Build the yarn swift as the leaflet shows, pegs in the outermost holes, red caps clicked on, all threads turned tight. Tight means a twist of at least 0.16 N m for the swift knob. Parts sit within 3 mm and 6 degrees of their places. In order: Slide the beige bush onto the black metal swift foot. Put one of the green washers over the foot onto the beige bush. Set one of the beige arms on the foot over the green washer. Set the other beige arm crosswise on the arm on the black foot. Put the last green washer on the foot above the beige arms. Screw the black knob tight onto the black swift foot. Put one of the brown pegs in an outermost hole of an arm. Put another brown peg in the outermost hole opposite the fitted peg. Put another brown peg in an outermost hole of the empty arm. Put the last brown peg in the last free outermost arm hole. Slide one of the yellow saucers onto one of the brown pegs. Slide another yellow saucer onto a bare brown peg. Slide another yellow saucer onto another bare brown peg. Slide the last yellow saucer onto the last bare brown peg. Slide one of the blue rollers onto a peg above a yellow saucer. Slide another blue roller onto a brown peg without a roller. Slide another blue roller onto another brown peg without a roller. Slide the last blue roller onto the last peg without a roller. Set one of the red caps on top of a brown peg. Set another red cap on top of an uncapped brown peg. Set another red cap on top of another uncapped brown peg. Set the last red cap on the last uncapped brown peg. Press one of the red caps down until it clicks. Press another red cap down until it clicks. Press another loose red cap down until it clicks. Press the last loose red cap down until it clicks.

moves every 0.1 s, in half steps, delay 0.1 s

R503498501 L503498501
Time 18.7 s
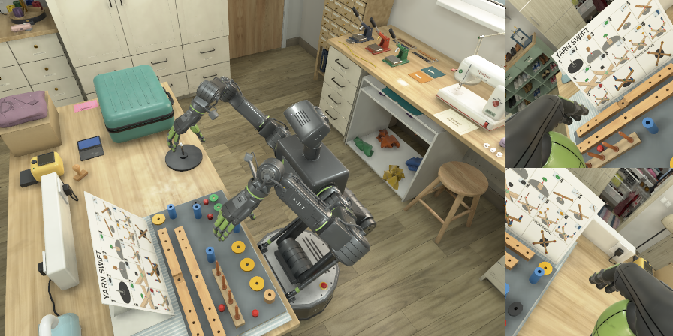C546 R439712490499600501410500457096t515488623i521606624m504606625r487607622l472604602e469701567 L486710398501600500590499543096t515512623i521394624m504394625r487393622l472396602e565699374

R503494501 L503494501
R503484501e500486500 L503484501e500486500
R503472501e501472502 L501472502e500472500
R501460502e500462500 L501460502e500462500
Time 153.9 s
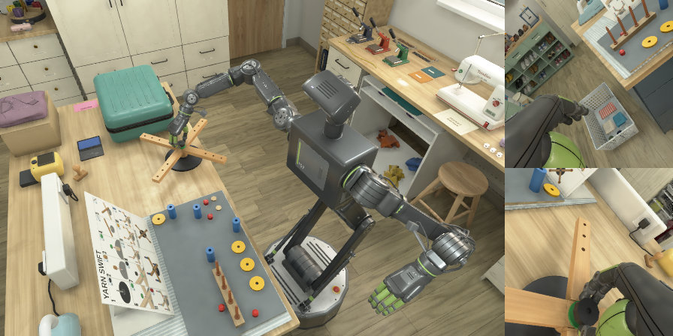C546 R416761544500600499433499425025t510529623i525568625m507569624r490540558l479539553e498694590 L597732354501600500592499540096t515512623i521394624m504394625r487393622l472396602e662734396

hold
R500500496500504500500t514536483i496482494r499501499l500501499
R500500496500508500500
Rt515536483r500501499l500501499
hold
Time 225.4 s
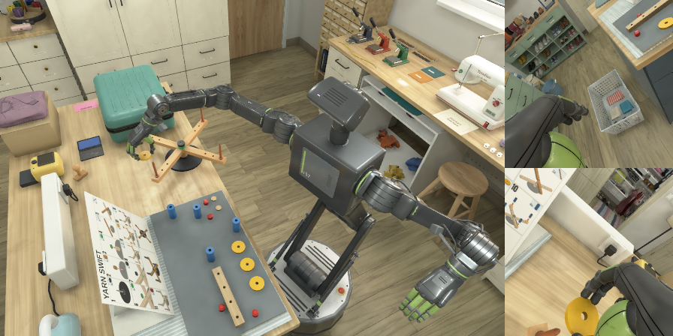C546 R388731502500600500408500460044t515515624i525574625m506575625r490542559l479541554e469703555 L617732351501600500586499552096t515512623i521394624m504394625r487393622l472396602e676733401

R471498595501536502500
R470498598503536501500
R471496595502536499500
R471496595500538500500
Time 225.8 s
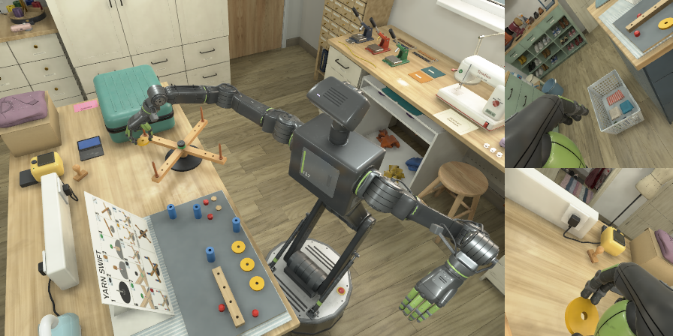C546 R382731520500600500401500483044t515515624i525574625m506575625r490542559l479541554e471704558 L617732351501600500586499552096t515512623i521394624m504394625r487393622l472396602e676733401

R470498593501536502500
R471498595503536501500
R473496594503536501500
R472496592501536502500t502507500i498495499m500499500e487488482
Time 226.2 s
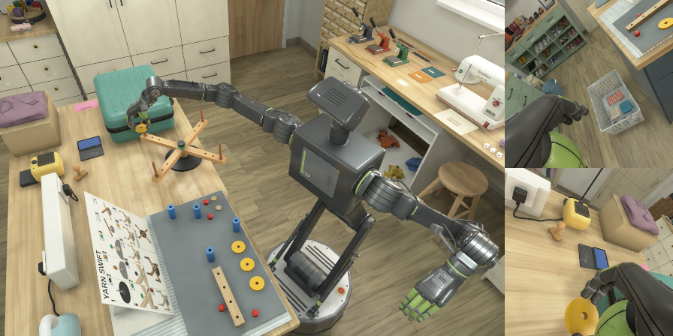C546 R376731542500600500401500511044t515515624i525574625m506575625r490542559l479541554e471703557 L617732351501600500586499552096t515512623i521394624m504394625r487393622l472396602e676733401

R473498587500534500500e482482474
R475500578501530502500e477484470
R481508558503522501500e482490471
R488514538503516501500
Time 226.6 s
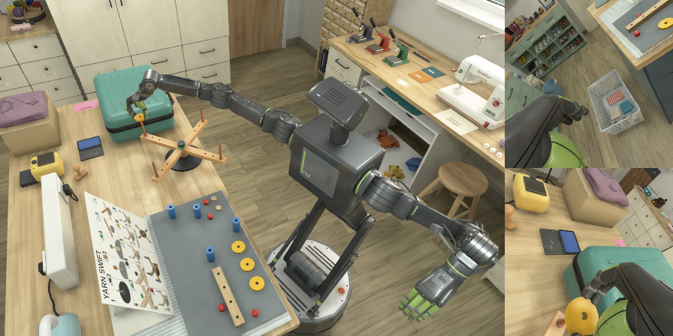C546 R370731560500600499406500535044t516515625i523574625m506575625r490542559l479541554e467701552 L617732351501600500586499552096t515512623i521394624m504394625r487393622l472396602e676734401

R493510516
R498502504
hold
hold
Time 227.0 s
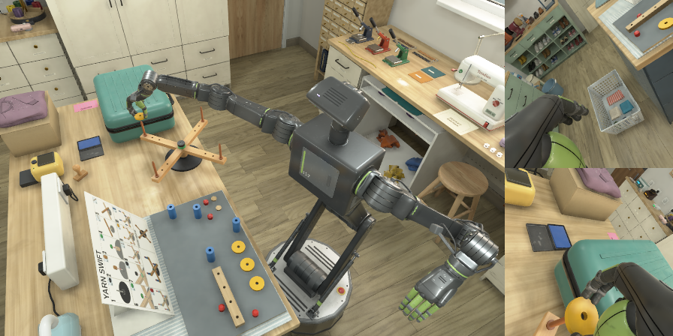C546 R368733564500600500408500539044t516515625i523574625m506575625r490542559l479541554e465700549 L617732351501600500586499552096t515512623i521394624m504394625r487393622l472396602e676733401

hold
hold
R500498496t500507499i500495499
R501496495
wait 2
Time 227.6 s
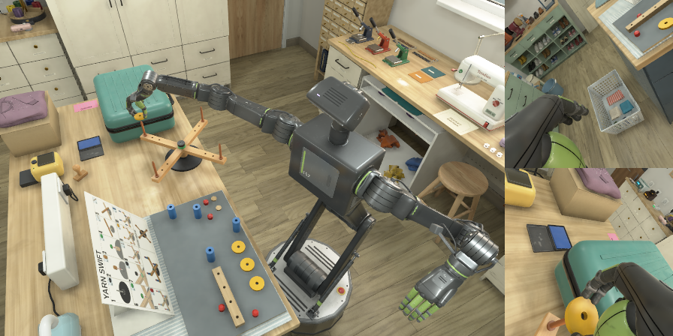C546 R368733564500600500408500539044t515515625i524574625m506575625r490542559l479541554e465700549 L617732351501600500586499552096t515512623i521394624m504394625r487393622l472396602e676733401

hold
R498516497505502497500
R495532496510502497500
R497534495508500498500
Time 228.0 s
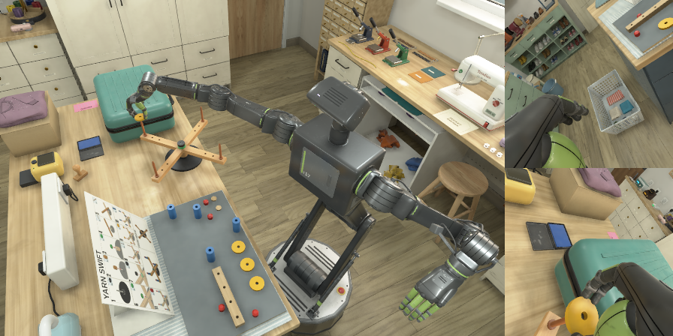C546 R368735564501600503408500540044t515515624i524574625m506575625r490542559l479541554e465700548 L617732351501600500586499552096t515512623i521394624m504394625r487393622l472396602e676733401

R501526497
R502512499
hold
R502496499
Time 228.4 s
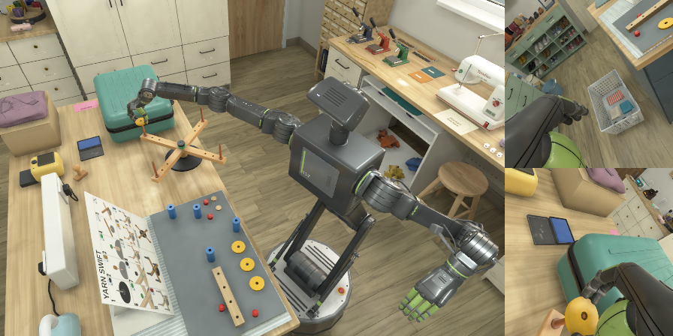C546 R368741563502600505408500540044t515515624i524574625m506575625r490542559l479541554e465702549 L617732351501600500586499552096t515512623i521394624m504394625r487393622l472396602e676733401

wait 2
R501498497
R501500495
R501500497
R500500500
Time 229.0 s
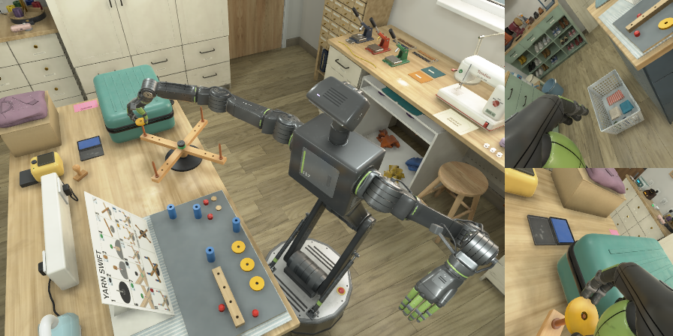C546 R368741563502600505408500540044t515515624i524574625m506575625r490542559l479541554e465702549 L617732351501600500586499552096t515512623i521394624m504394625r487393622l472396602e676733401

R500502500
R501502502
hold
R501502502t499506499
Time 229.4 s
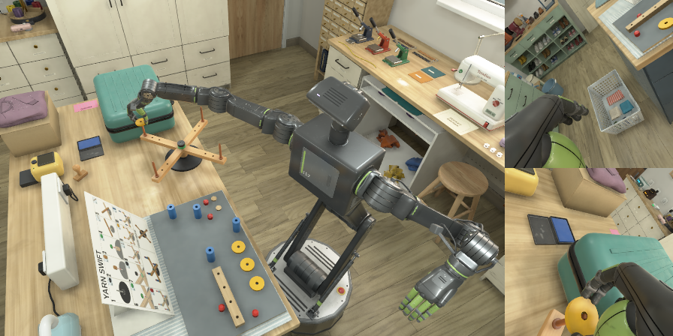C546 R367741563502600505408500540044t515515624i524574625m506575625r490542559l479541554e465703549 L617732351501600500586499552096t515512623i521394624m504394625r487393622l472396602e676733401

R500504500
R501506497
hold
hold
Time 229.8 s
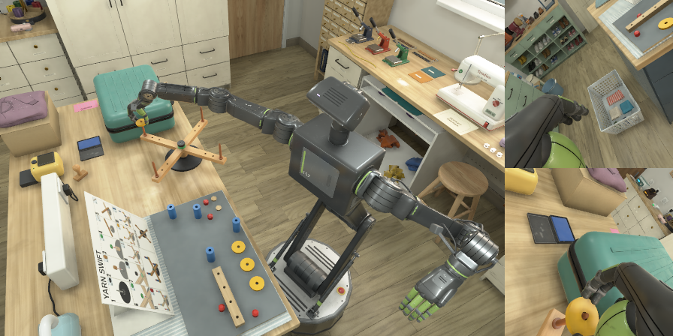C546 R367743564502600505408500540044t514515624i524574625m506575625r490542559l479541554e465703549 L617732351501600500586499552096t515512623i521394624m504394625r487393622l472396602e676733401

Rt502507500
hold
hold
R502512499
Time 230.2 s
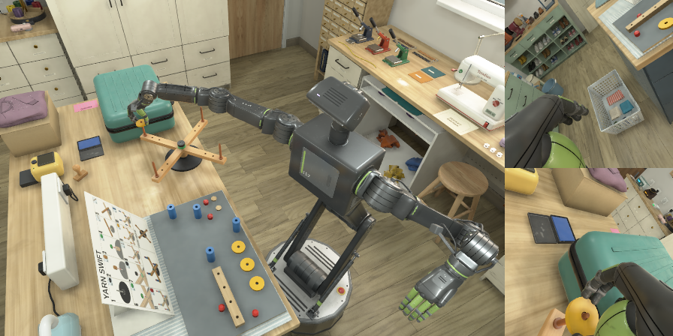C546 R367743564502600505408500540044t515515625i524574625m506575625r490542559l479541554e465703549 L617732351501600500586499552096t515512623i521394624m504394625r487393622l472396602e676733401

R502528499
R502540499
R500546500
R502546499
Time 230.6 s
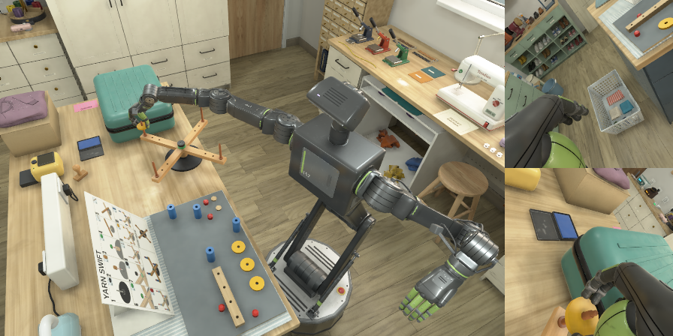C546 R368749563502600505408500540044t515515625i524574625m506575625r490542559l479541554e465705550 L617732351501600500586499552096t515512623i521394624m504394625r487393622l472396602e676733401

R502540499
R502530499
R502520499
R501508497
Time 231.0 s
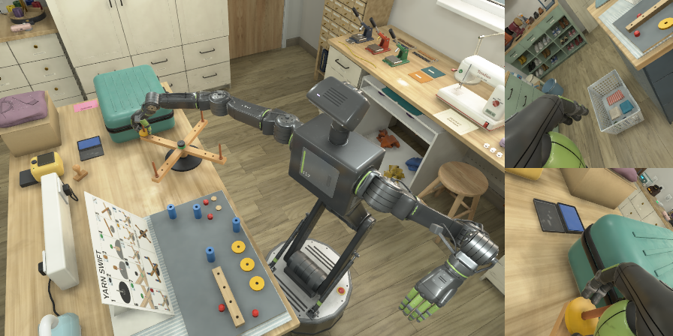C546 R368758564502600505408500540044t515515625i524574625m506575625r490542559l479541554e466708550 L617732351501600500586499552096t515512623i521394624m504394625r487393622l472396602e676733401

hold
hold
R502498499
Rt500505499i500497500
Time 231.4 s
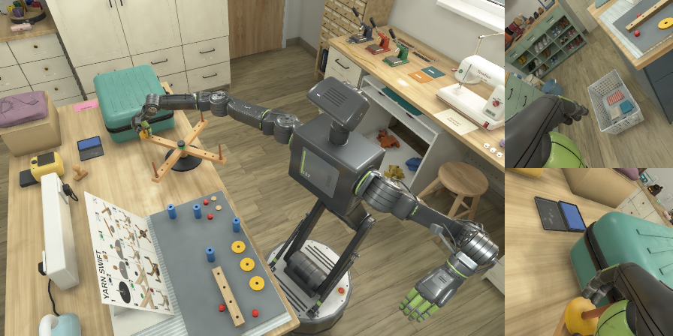C546 R367760563502600505408500540044t515515625i524574625m506575625r490542559l479541554e465708550 L617732351501600500586499552096t515512623i521394624m504394625r487393622l472396602e676733401

Rt500502500i500499500m500499500
Rt500499500i500501500m500501500
Rt500497500i500503500m500503500
R501496497t500495500i500505500m500506500
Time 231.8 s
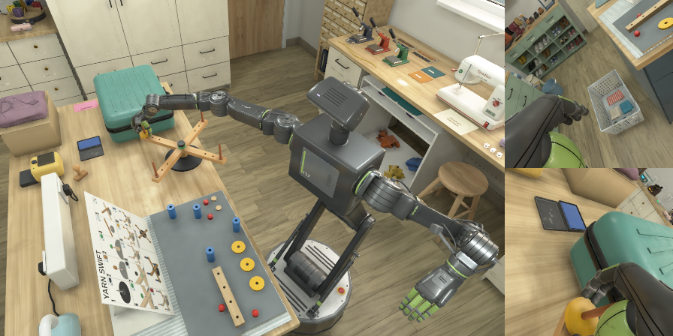C546 R368760564502600505408500540046t515514625i524575625m506576625r490542559l479541554e466708550 L617732351501600500586499552096t515512623i521394624m504394625r487393622l472396602e676733401

R501482497t500492500i500510500m500510500r500500502l500500502
R502464496500498500500t500495500
R507440489500496500500
R515420479500494500500r500500502l500500502
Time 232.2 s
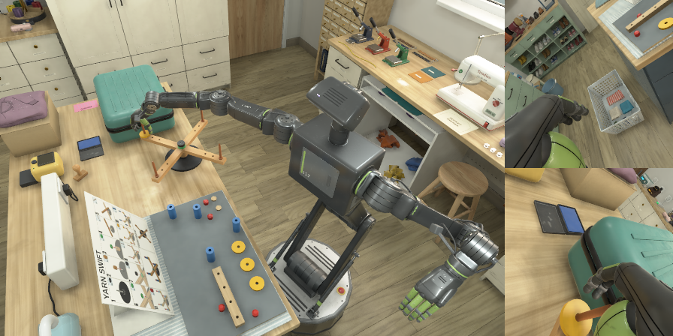C546 R368755563502600505408500539063t514507625i524585625m506585625r490542561l478541555e466707550 L617732351501600500586499552096t515512623i521394624m504394625r487393622l472396602e676733401

R524408469500490500500
R532408457500488500500r500500502l500500502
R545430440500482500500r499500502
R557456424499474498500l500500501
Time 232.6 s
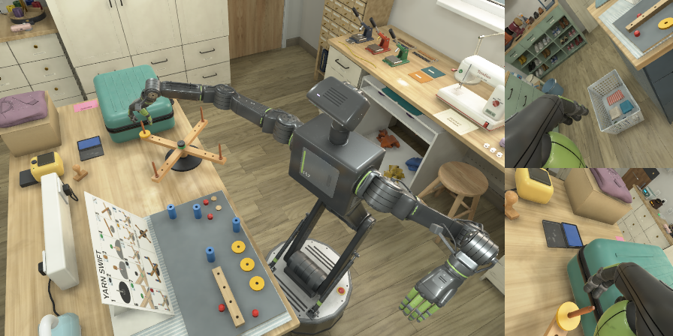C546 R374736555501600505405499531064t514507625i524586625m506586625r490541563l478540557e470704556 L617732351501600500586499552096t515512623i521394624m504394625r487393622l472396602e676733401

R562480413499472498500r500500502
R564492410497470499500l500499501
R568500407497470499500r500499501
R568500407499470498500r500499501l501499501
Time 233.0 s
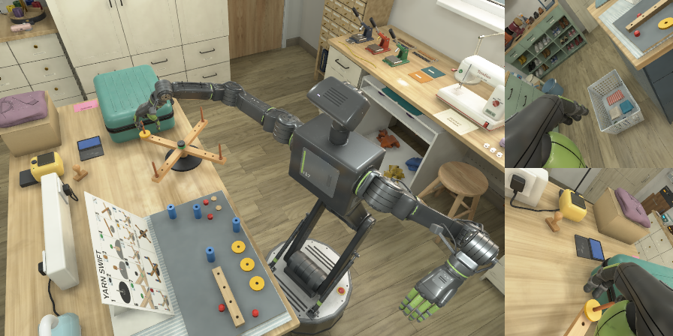C546 R389732535499600505400499507064t514507625i524586625m506586625r490541565l478540559e479706566 L617732351501600500586499552096t515512623i521394624m504394625r487393622l472396602e676733401

R567500406498470497500
R565502407498470497500
R565502407499470498500e504508502 Le501500502
R565502407499470498500
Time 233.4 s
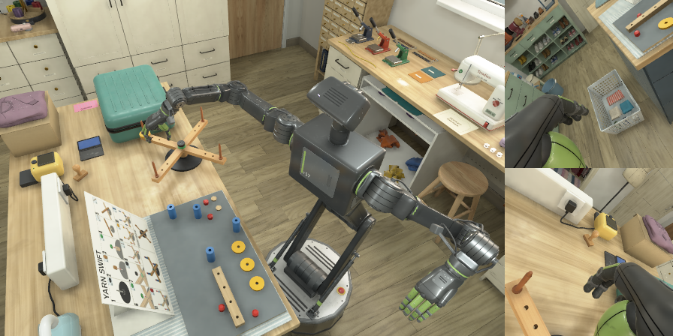C546 R404732515499600505401499485064t514507625i524586625m506586625r490540566l479539559e481707568 L617732351501600500586499552096t515512623i521394624m504394625r487393622l472396602e676733401

R565504407496470498500
R566510409498470497500
R564514410499470498500
R564520410499470498500
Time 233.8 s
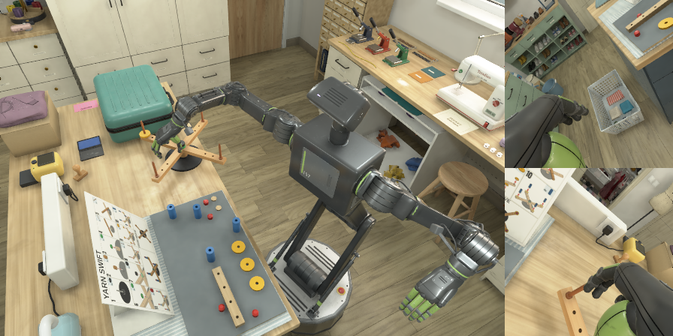C546 R419734495498600504407500463064t514507625i524586625m506586625r490540566l479539559e479707566 L617732351501600500586499552096t515512623i521394624m504394625r487393622l472396602e676733401

R564522410499472498500
R564520412499472498500
R564520412497472499500
R563522411497470499500
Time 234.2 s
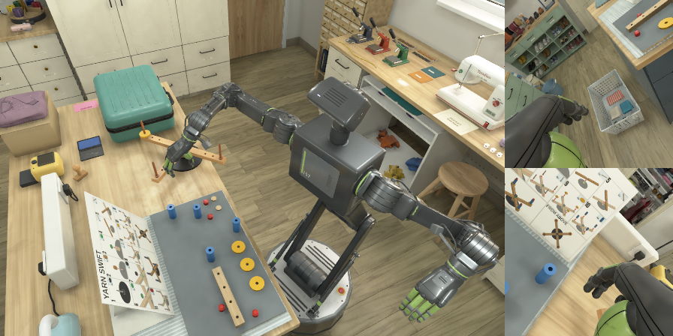C546 R431738478498600503416500446064t514507625i524586625m506586625r490540566l479539559e476706563 L617732351501600500586499552096t515512623i521394624m504394625r487393622l472396602e676733401

R563522411499470498500e468486459
R564522412499472498500e464482452
R564520412499472498500
R564520412499472498500
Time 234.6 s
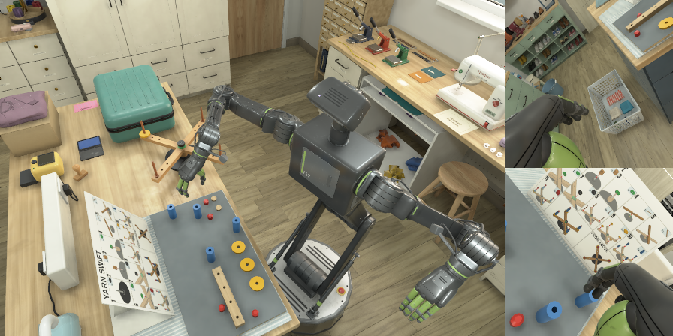C546 R446743459498600502430500429064t514507625i524586625m506586625r490540566l479539559e468703554 L617732351501600500586499552096t515512623i521394624m504394625r487393622l472396602e676733401

R564520412499472498500
R564522412497470499500
R562522413497470499500e468492421
R564520412499472498500
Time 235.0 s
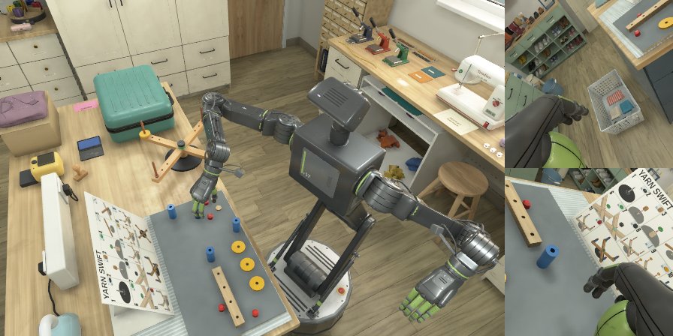C546 R462748437498600501450500414064t514507625i524586625m506586625r490540566l479539559e458701533 L617732351501600500586499552096t515512623i521394624m504394625r487393622l472396602e676733401

R565520414499472498500
R565522414499472498500
R563522415497472499500
R563524415497472499500e497506402
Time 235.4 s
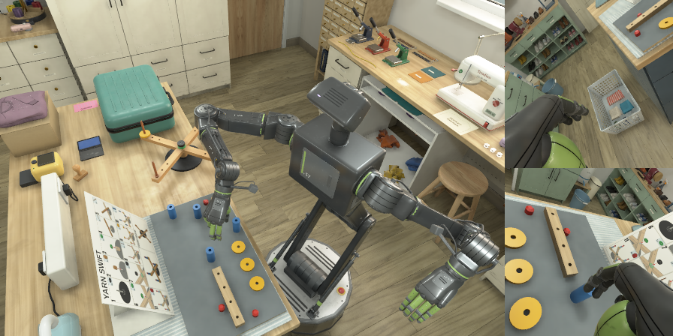C546 R474753420499600501466501406064t514507625i524586625m506586625r490540566l479539559e454701517 L617732351501600500586499552096t515512623i521394624m504394625r487393622l472396602e676733401

R563524415499472498500e503506400
R562524418499472498500e509510403
R564526417497470499500
R562528418497472499500
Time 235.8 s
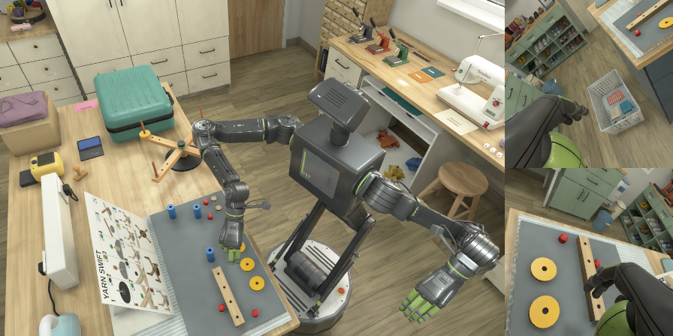C546 R489759401499600501488501401064t514507625i524586625m506586625r490540566l479539559e454703495 L617732351501600500586499552096t515512623i521394624m504394625r487393622l472396602e676733401

R558524423499474498500
R552524431499476498500
R537528449497482499500
R524526469497490499500e518516464
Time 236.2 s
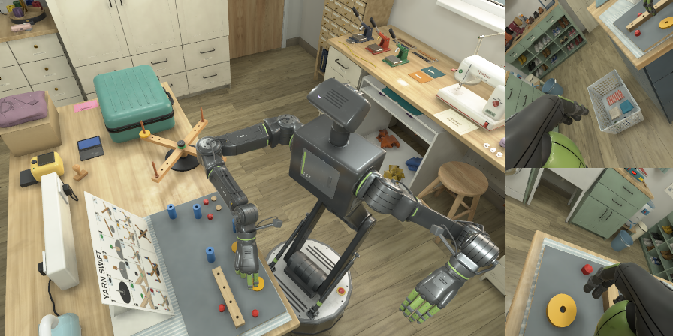C546 R501765384500600501507501400064t515507625i524586625m506586625r490540566l479539559e460708476 L617732350501600500586499552096t515512623i521394624m504394625r487393622l472396602e676734401

R510516489e509504483
R503502501498498501500
hold
R499496503
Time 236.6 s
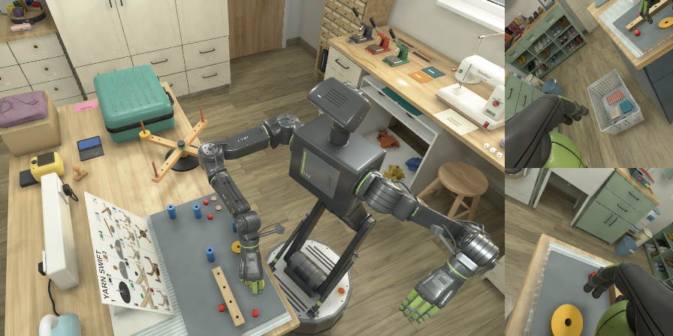C546 R503768381500600500511500401064t514507625i524586625m506586625r490540566l479539559e462710471 L617732351501600500586499552096t515512623i521394624m504394625r487393622l472396602e676733401

R499500503
R502510508
R504520514500498500500
R503528512
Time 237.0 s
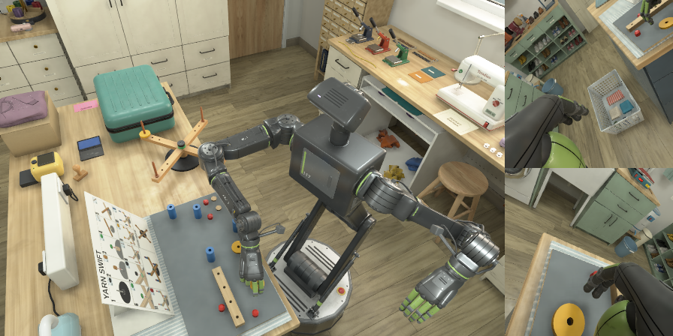C546 R504770382500600500511500401064t515507625i524586625m506586625r490540566l479539559e462710472 L617732351501600500586499552096t515512623i521394624m504394625r487393622l472396602e676733401

R503530510
R501526506
R500518504
R499508503
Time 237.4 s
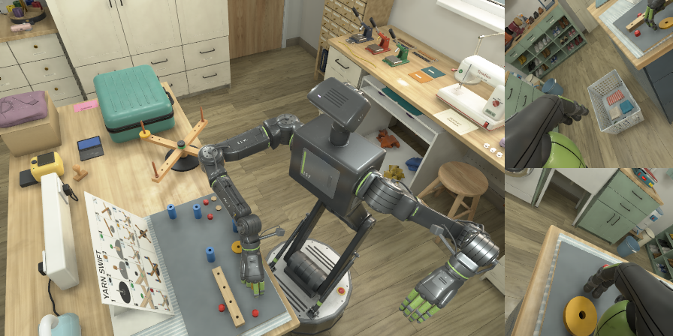C546 R504776383500600500512500401064t514507625i524586625m506586625r490540566l479539559e462714472 L617732351501600500586499552096t515512623i521394624m504394625r487393622l472396602e676733401

hold
hold
R499504503t500511500i500488500m500488500
R499508503
R500510504t500511500i499488500m500488500
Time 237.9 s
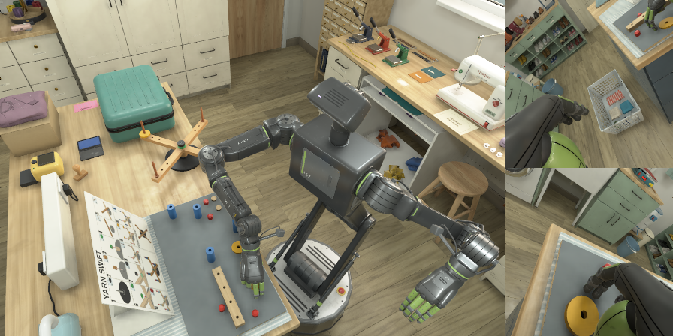C546 R504776383500600499512500401060t515509625i524584626m506584625r490540566l479539559e462715472 L617732351501600500586499552096t515512623i521394624m504394625r487393622l472396602e676733401

Rt501510500i499488500m500490500
Rt501502500i500494500m500501500
Rt501499500i500498500m500499500
Rt501504499i499497499m500498499r500500499
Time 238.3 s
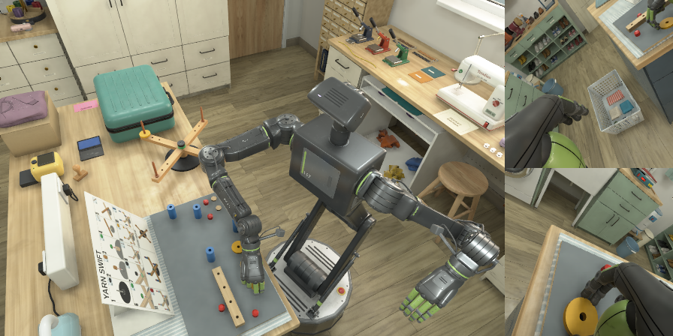C546 R504776383500600499512499401045t514513625i524574626m506573626r490540566l479539559e462715472 L617732351501600500586499552096t515512623i521394624m504394625r487393622l472396602e676733401

R499508505t501506499m500496499r500500497l500500497
R495490508t501507499i499496499m500496499
R490468511r500500497
R474448518500504500500r500500497l501501498
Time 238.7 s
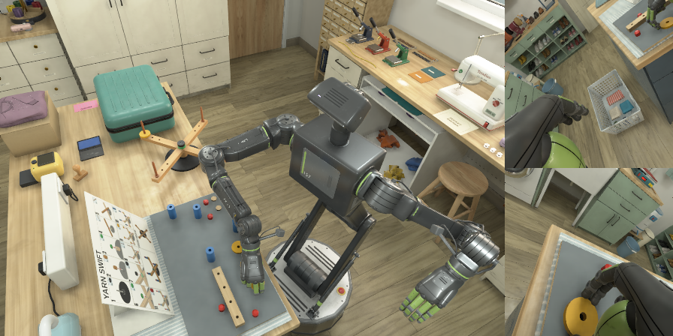C546 R504775383500600500512500401045t515514624i523574625m507573625r490540563l479539557e461713473 L617732351501600500586499552096t515512623i521394624m504394625r487393622l472396602e676733401

R455440530500508500500e480458540
R437442543500510500500
R423446551500512500500t500506500r500501498l500501498
R419450556502514499500
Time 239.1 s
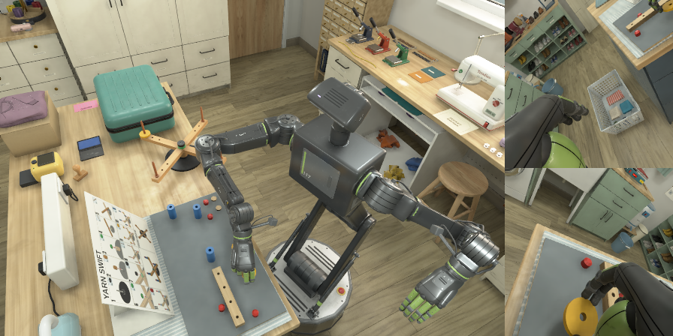C546 R495764389500600500507500400045t515514624i523574625m507573625r490540561l479540555e457707482 L617732351501600500586499552096t515512623i521394624m504394625r487393622l472396602e676733401

R419450556502514499500
R420456560500514500500e488478577
R419462563500514500500e493482577
R419472568500516500500e497488576
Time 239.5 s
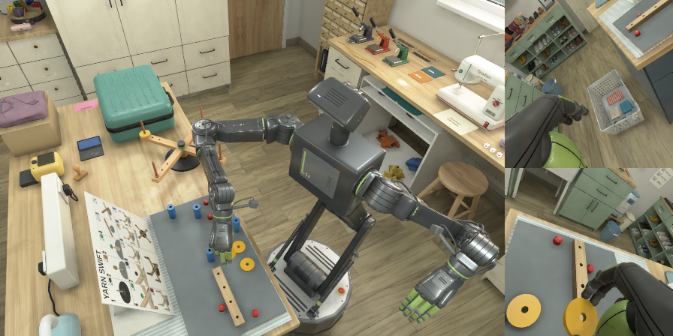C546 R477754401500600500496500400045t514513625i523574625m507572625r490541559l479541553e454702499 L617732351501600500586499552096t515512623i521394624m504394625r487393622l472396602e676733401

R421478571500516500500t500507500i500497500e501494579
R426480578500516500500e506494583
R429480583501518502500
R436482588503518501500
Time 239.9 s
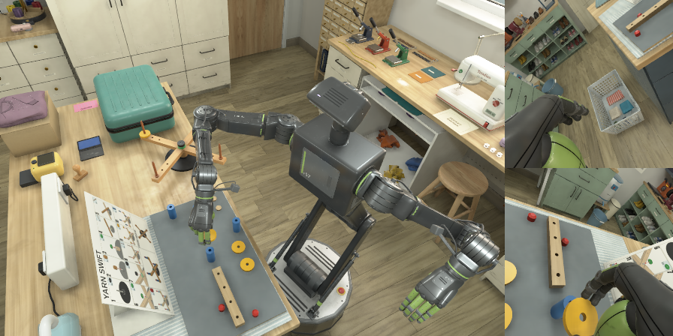C546 R458749418500600500482500402045t514513625i524574626m507572625r490541559l479541553e455701521 L617732351501600500586499552096t515512623i521394624m504394625r487393622l472396602e676733401

R443482591500518500500
R452482595500518500500
R461482601502520499500
R472480604500520500500
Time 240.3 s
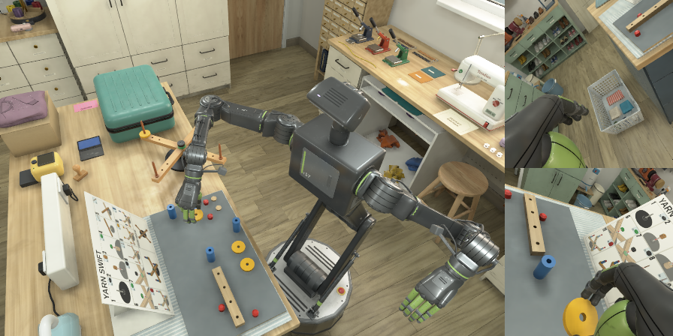C546 R447745436500600500470500405045t514513625i524574626m507572625r490541559l479541553e458702536 L617732351501600500586499552096t515512623i521394624m504394625r487393622l472396602e676733401

R483482606500518500500
R494482606503518501500
R503480606503518501500
R512480605502518499500t499507499
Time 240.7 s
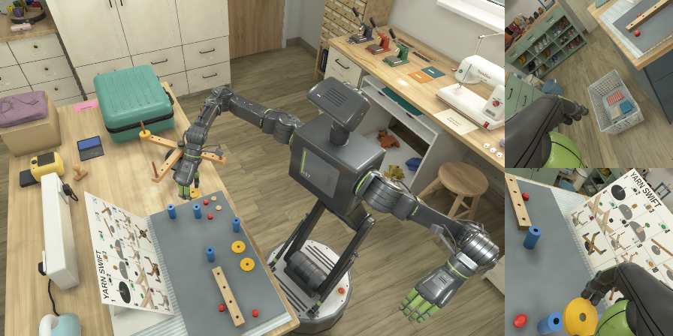C546 R443741462500600500455500411045t514513625i524574626m507572625r490541559l479541553e473705559 L617732351501600500586499552096t515512623i521394624m504394625r487393622l472396602e676733401

R519482605502518499500
R525482604500516500500e583526567
R529482602500516500500e585534559
R532482600502516499500e584536550
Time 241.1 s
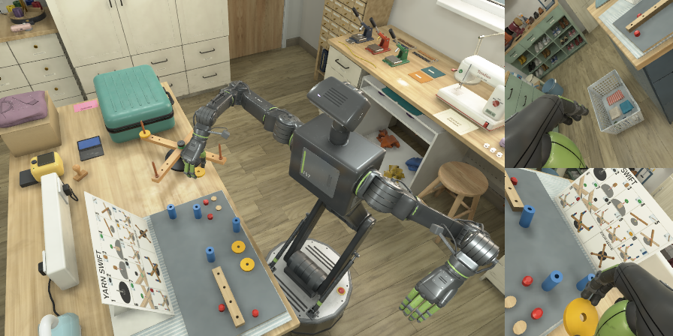C546 R447737485499600499443499418045t513514625i524574626m507573625r490541559l479541553e491711575 L617732351501600500586499552096t515512623i521394624m504394625r487393622l472396602e676733401

R536482598502514499500e590534544
R538482598502514499500e592538536
R539480596502514499500e588538526
R538486589501514497500e583536518
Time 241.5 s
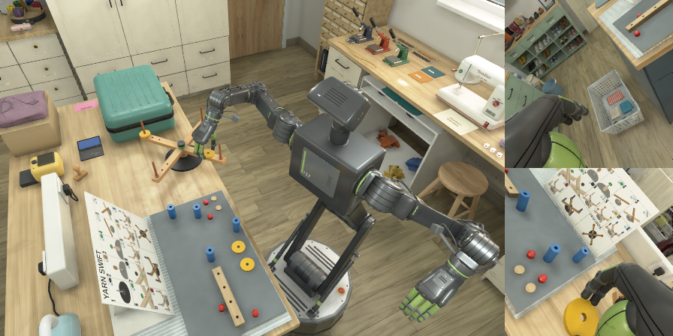C546 R455733507499600500434499425045t513514625i524574626m507573625r490541559l479541553e511719583 L617732351501600500586499552096t515512623i521394624m504394625r487393622l472396602e676733401

R534490580501512497500t501506499e577530512
R526500562502508499500e561524505
R515508540502506499500
R507508519
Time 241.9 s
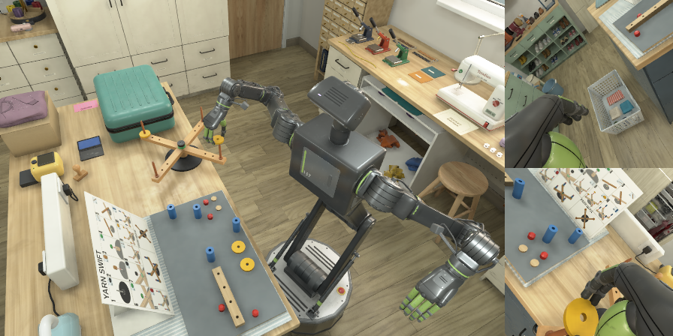C546 R463733523500600500428499430045t513513624i524573626m507573625r490541559l479541553e525725584 L617732351501600500586499552096t515512623i521394624m504394625r487393622l472396602e676733401

hold
hold
hold
hold
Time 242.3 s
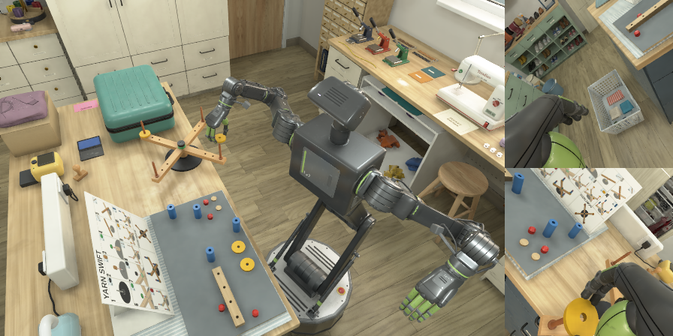C546 R463733525500600500428500431045t513513624i524573626m507573625r490541559l479541553e526725584 L617732351501600500586499552096t515512623i521394624m504394625r487393622l472396602e676733401

R497500499t502507500
R496500500
hold
hold
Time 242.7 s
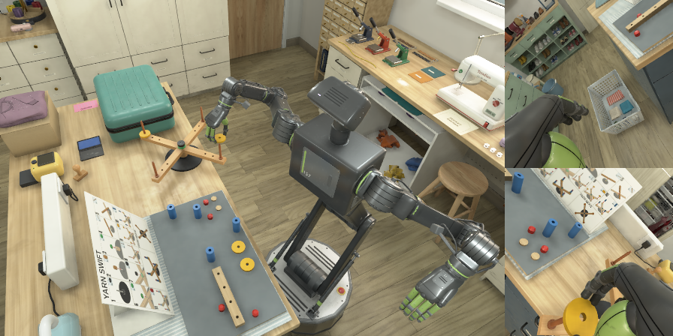C546 R463733525500600500428500431045t514513624i524574626m507572625r490541559l479541553e526725584 L617732351501600500586499552096t515512623i521394624m504394625r487393622l472396602e676733401

hold
R496518493
R493534488
R495534491
R496526498t499507499
